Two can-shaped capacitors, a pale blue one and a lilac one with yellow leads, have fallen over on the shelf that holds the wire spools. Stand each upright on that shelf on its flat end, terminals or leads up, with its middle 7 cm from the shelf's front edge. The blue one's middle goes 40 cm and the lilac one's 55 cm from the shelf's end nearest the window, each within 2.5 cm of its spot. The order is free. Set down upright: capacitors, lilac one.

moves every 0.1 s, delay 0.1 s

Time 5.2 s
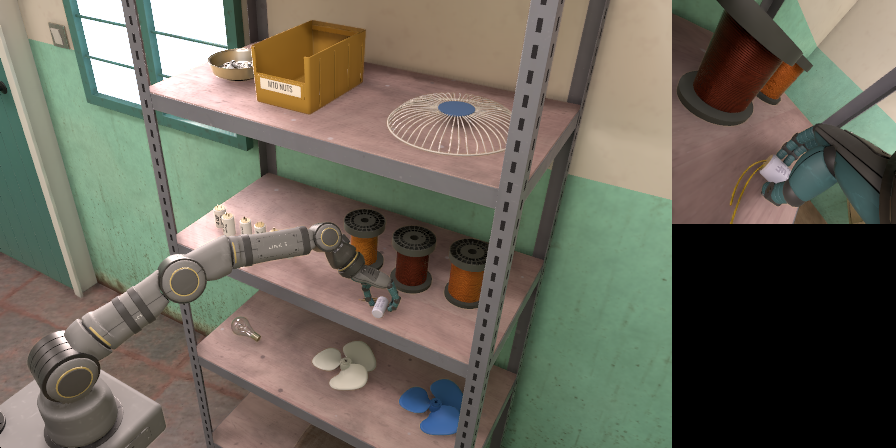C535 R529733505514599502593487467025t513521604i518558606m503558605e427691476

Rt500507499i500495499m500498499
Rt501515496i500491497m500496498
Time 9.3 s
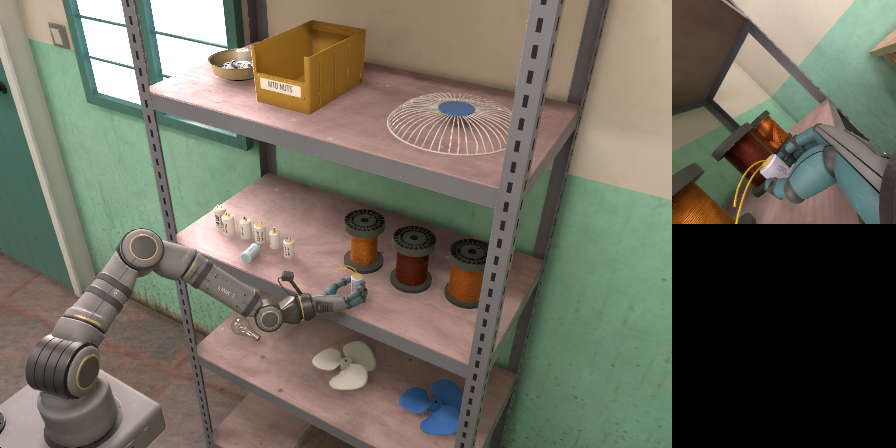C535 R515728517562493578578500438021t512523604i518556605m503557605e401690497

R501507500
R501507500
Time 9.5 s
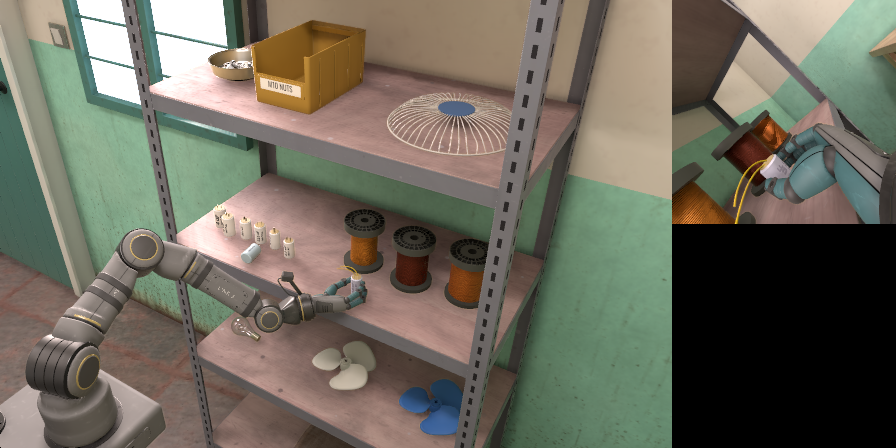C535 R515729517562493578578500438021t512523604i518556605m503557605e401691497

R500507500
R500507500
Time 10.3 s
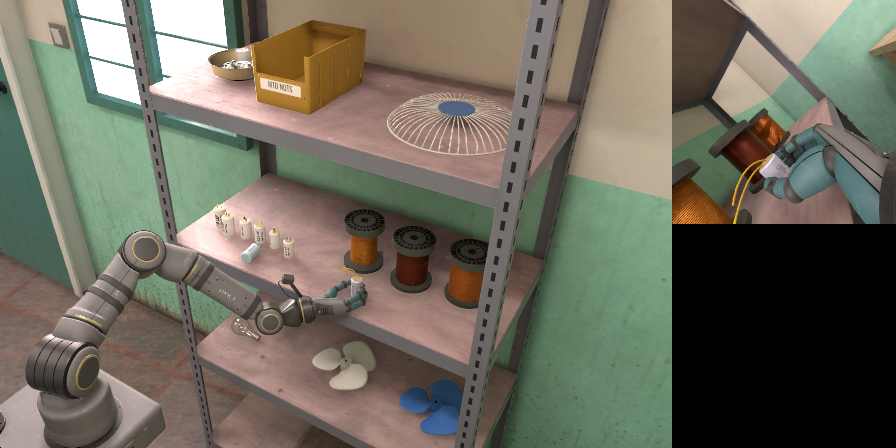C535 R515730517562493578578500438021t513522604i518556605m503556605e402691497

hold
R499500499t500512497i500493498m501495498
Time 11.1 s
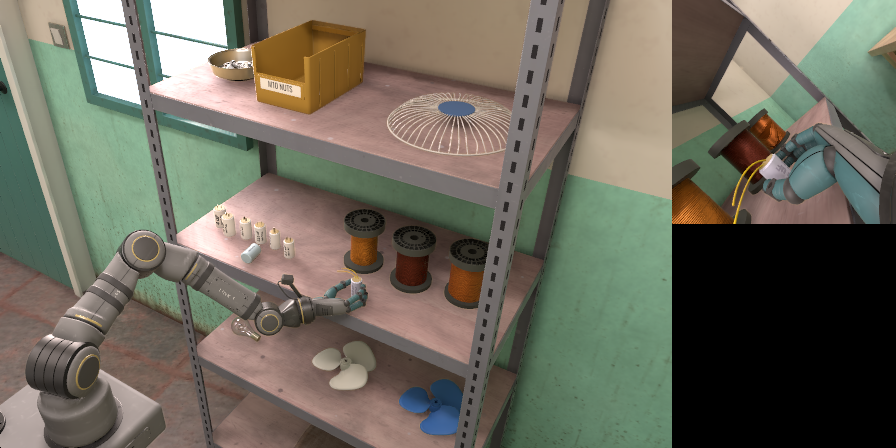C535 R515730517562493578578500438027t513520605i518559605m503559606e401691497

Rt500488500i500512500m500511500
Rt500489500m500510500
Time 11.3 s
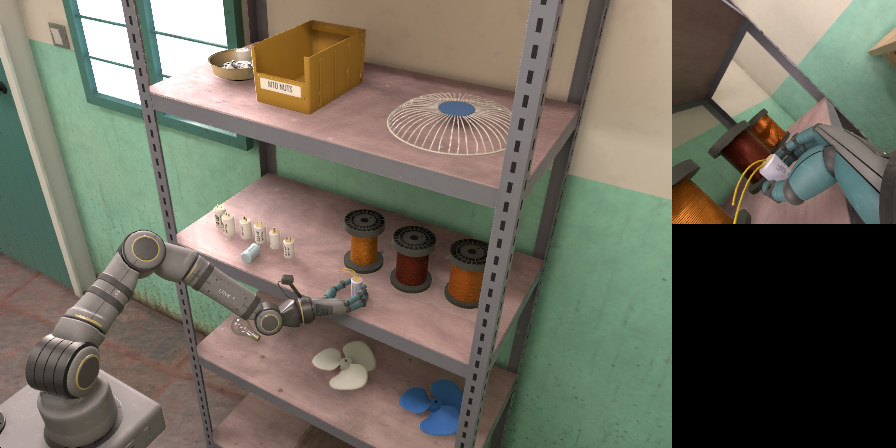C535 R515730517562493578578500438037t513515605i518565606m503565606e401691497

R499500499
R497499497
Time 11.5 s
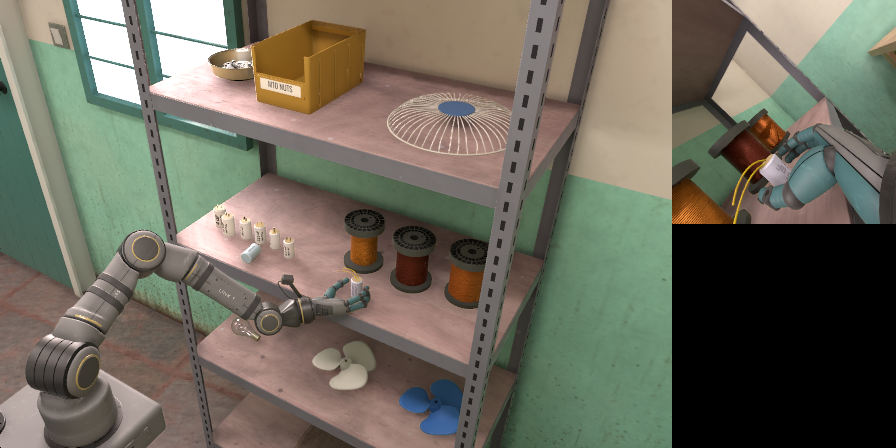C535 R515730516562493578578500438049t513509605i518570605m503570606e401691497

R492498495
R484495493
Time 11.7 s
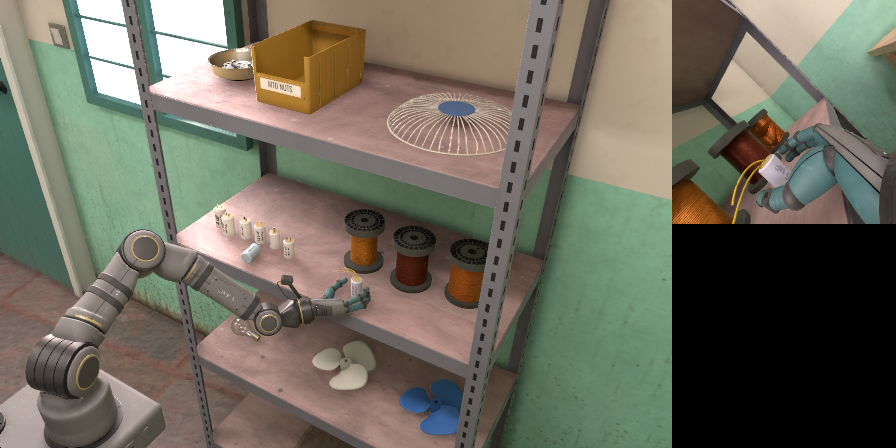C535 R514730516562493578578500438051t513508605i518571605m503571606e401691497

R474491495497500502500
R464486500492501507500
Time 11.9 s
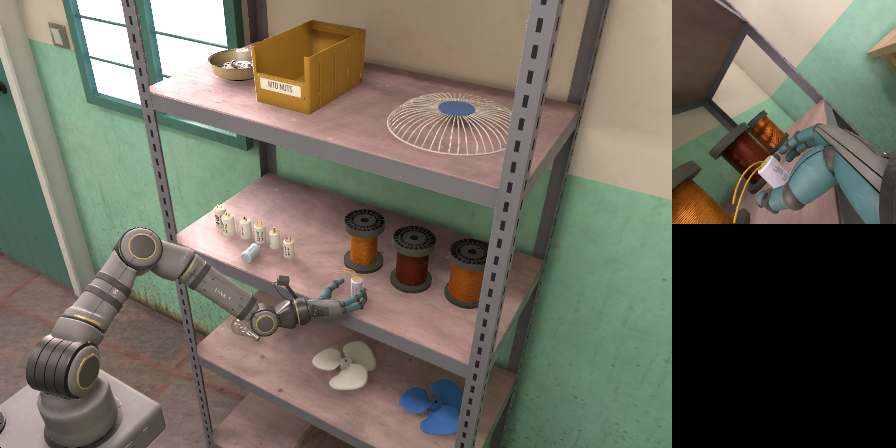C535 R510729515562494578578499438051t513508605i518571605m503571606e398688497

R459483506486501511500e456459490
R460483510482501514500e453459485
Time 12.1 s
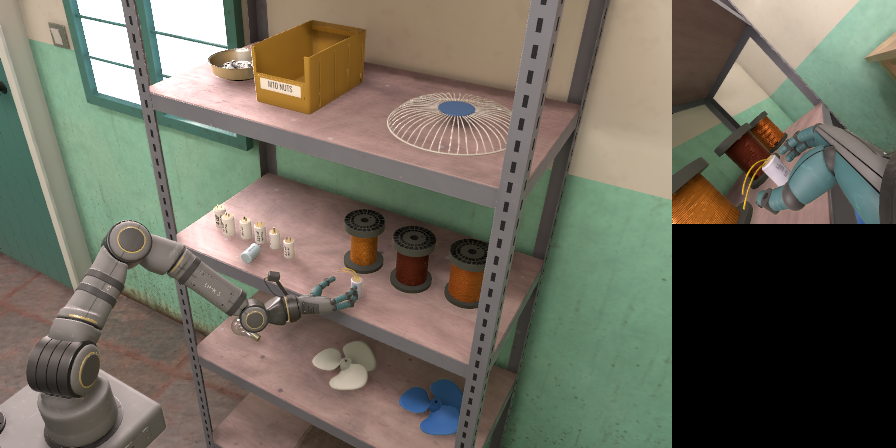C535 R503726515563503578578500437051t513508605i518571605m503571606e391681495

R464485513480500515500e455465483
R469487515480500516500e459472483
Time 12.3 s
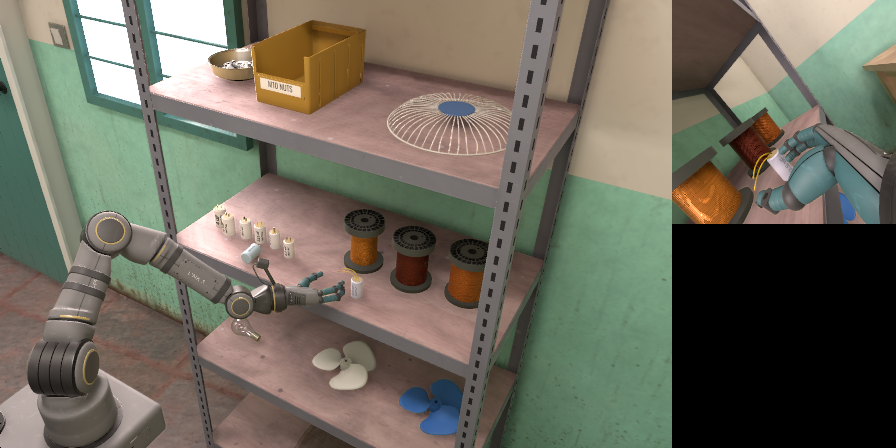C535 R497724517562517576578499437051t513508605i518571605m503571606e383675493

R471488517480499516500e461481486
R473489518480499516500
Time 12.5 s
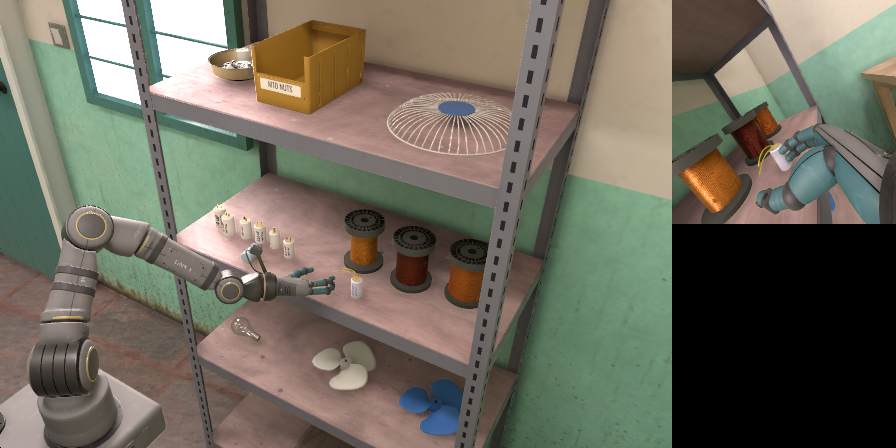C535 R492723520560531574578499437051t513508605i518571605m503571606e377671490

R474489519480499516500
R474489520480499516500
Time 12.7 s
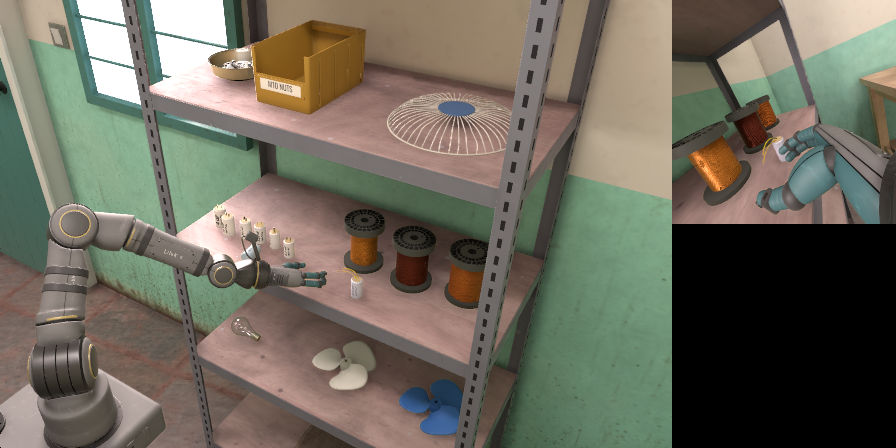C535 R487721523556545570578499438051t513508605i518571605m503571606e371670489

R474490521480498516500
R474491522480498515500
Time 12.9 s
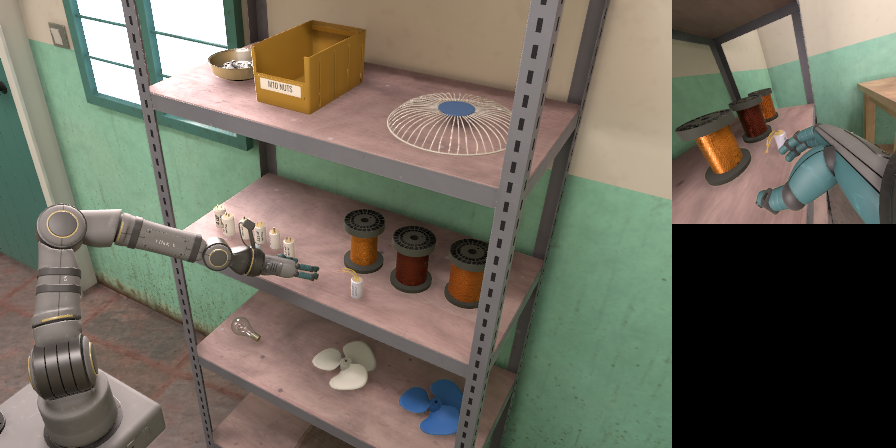C535 R483720526550558564579499439051t513508605i518571605m503571606e366671489

R475492522479497515500
R475493523479497515500
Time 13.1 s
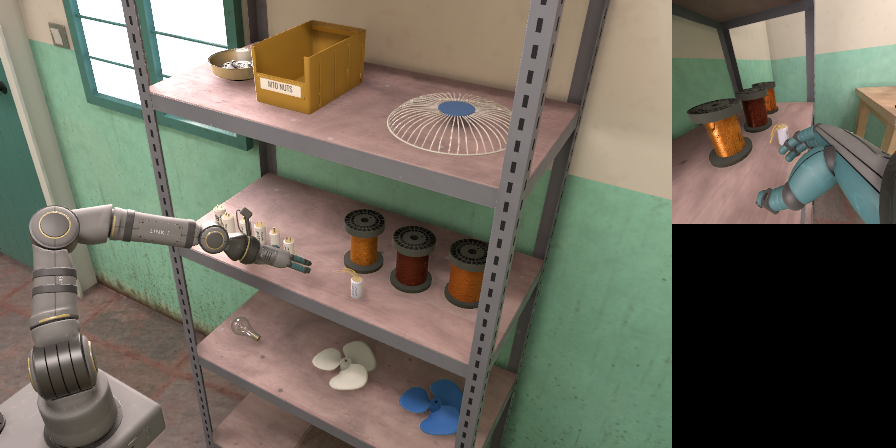C535 R478719530544569558580499440051t513508605i518571605m503571606e364672490

R475493524479496515500
R474494525480496515500
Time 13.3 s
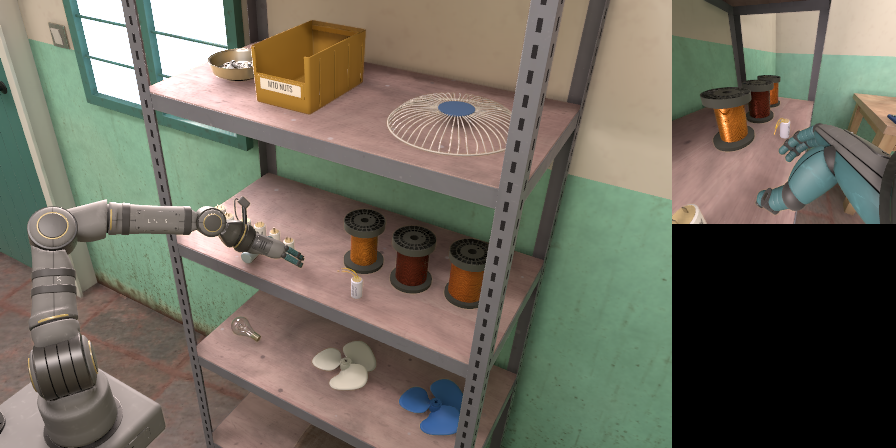C535 R473718534537579549581499442051t513508605i518571605m503571606e364673490

R473495526479495515500
R472496528479495514500
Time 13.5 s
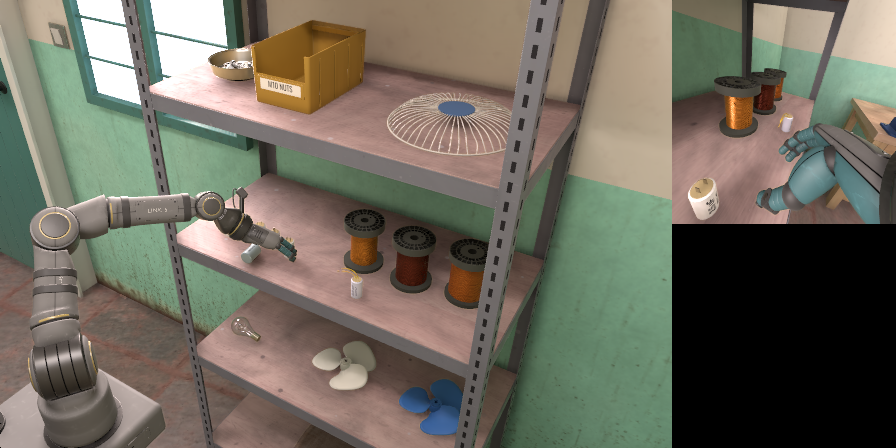C535 R469717538528587541583499444051t513508605i518571605m503571606e365673491

R472498530479494513500
R471500532479493513500
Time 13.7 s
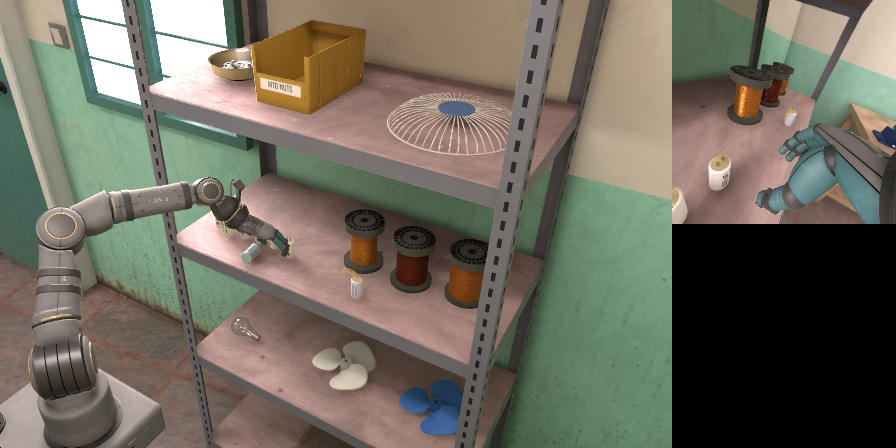C535 R464717542521593530585499447051t513508605i518571605m503571606e368675493

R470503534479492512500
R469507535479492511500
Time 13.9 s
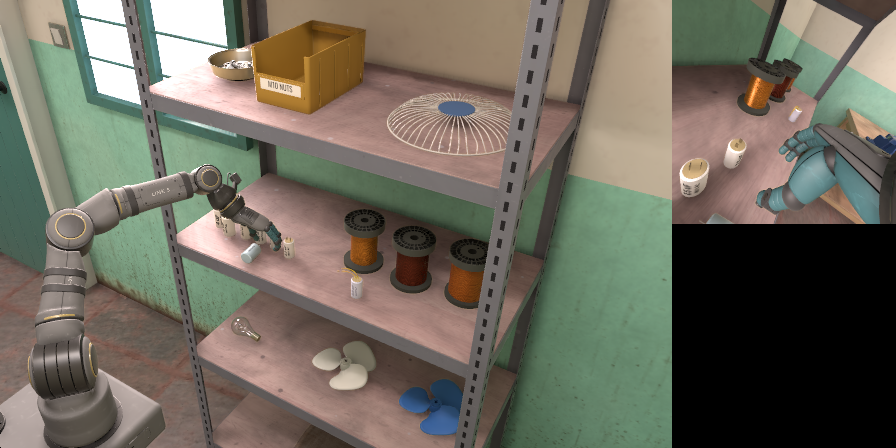C535 R458717548513597519587498451051t513508605i518571605m503571606e372677495

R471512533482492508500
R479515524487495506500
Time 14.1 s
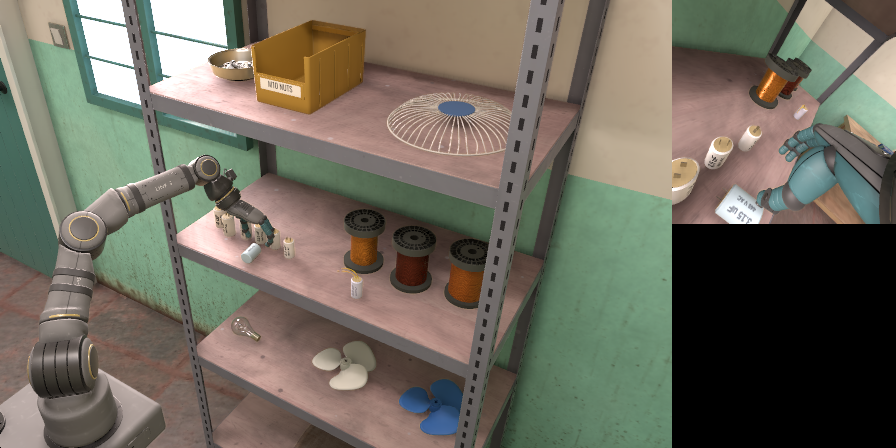C535 R453719553507599508589498455051t513508605i518571605m503571606e377682498

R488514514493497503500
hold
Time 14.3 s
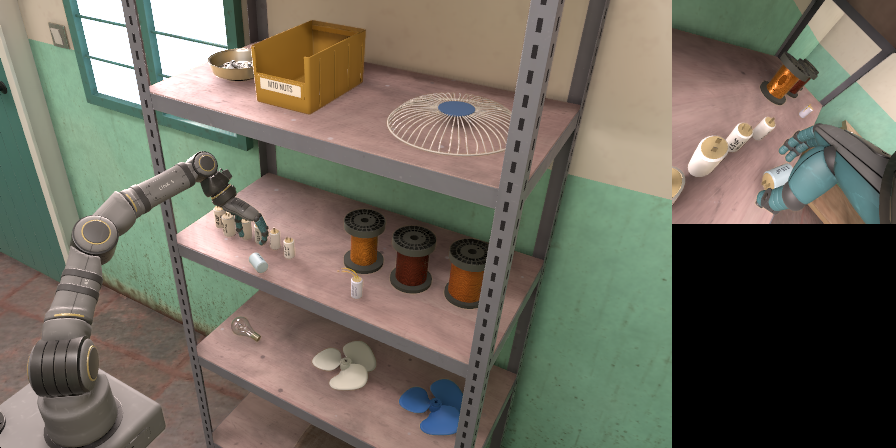C535 R450722556504600502590497457051t513508605i518571605m503571606e379685499

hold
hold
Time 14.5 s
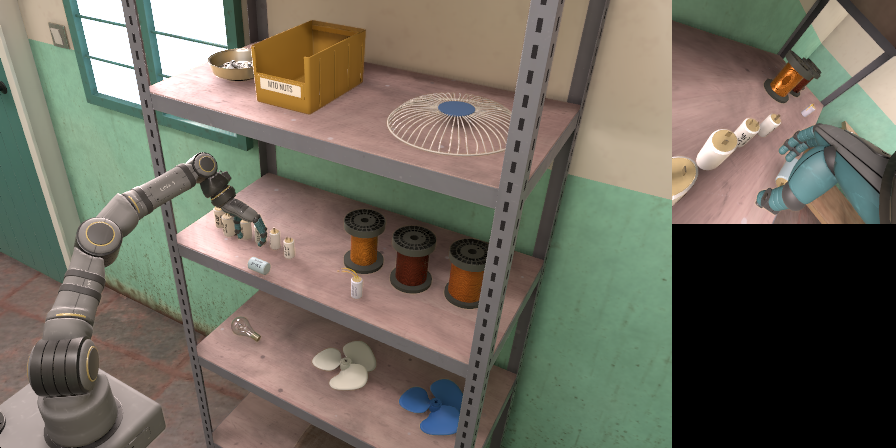C535 R450723557504600502590497457051t513508605i518571605m503571606e380686500

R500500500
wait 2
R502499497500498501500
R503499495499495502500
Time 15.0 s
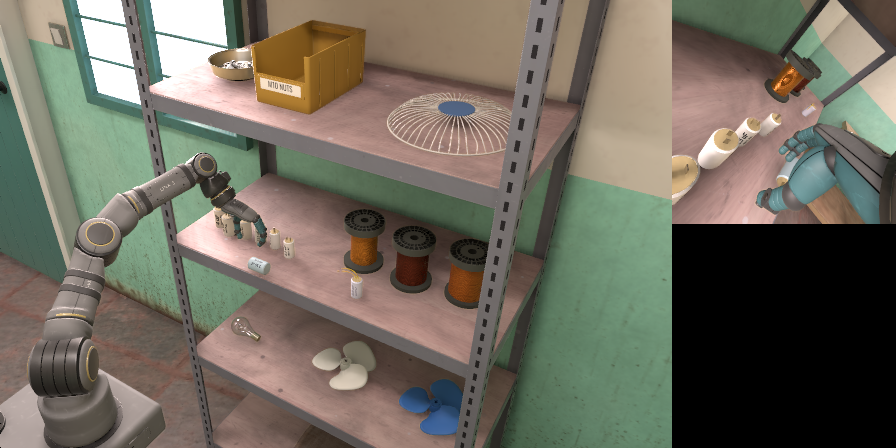C535 R449723557504600502590497457051t513508605i518571605m503571606e379686500

R505498492498489504500
R506498492497484506500
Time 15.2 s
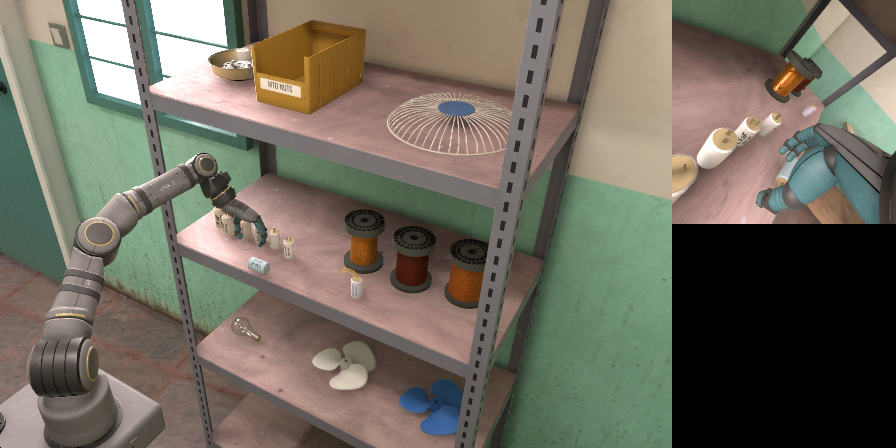C535 R450723556503600501592498460051t513508605i518571605m503571606e378684499

R506497492496480507500
R506497493496478507500
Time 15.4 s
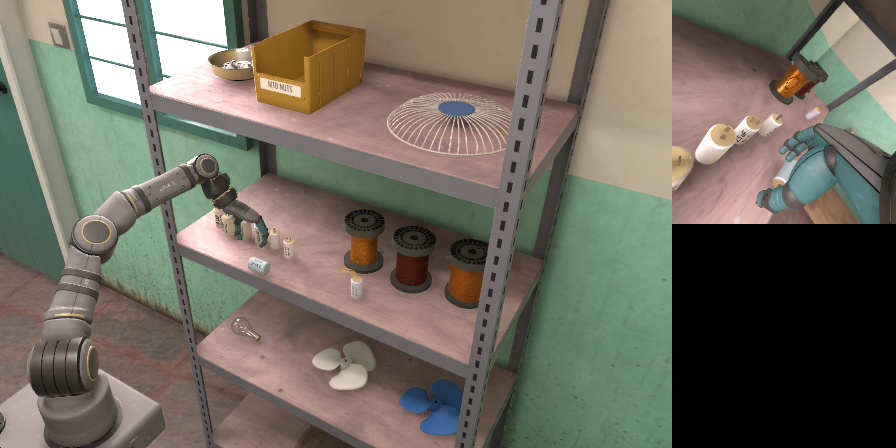C535 R451723555499600500595501469051t513508605i518571605m503571606e378681497

R505497493497477506500
R505498493498476506500
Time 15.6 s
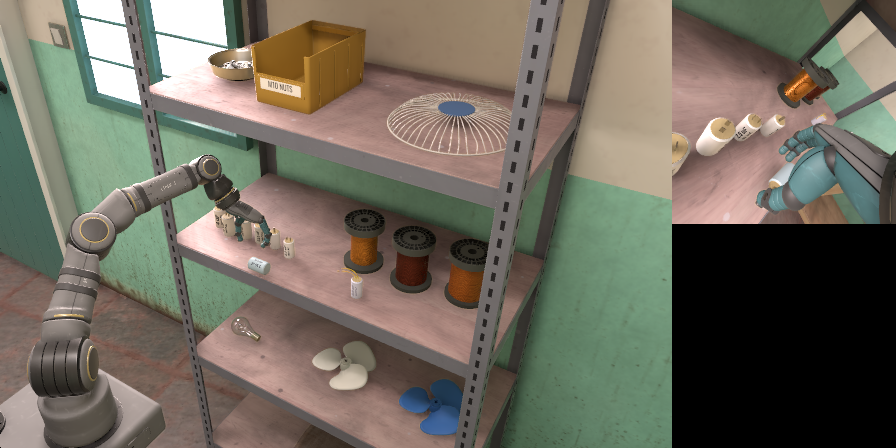C535 R451722553495600497598504482051t513508605i518571605m503571606e378678496

R504498494499476505500
R504498494499476505500
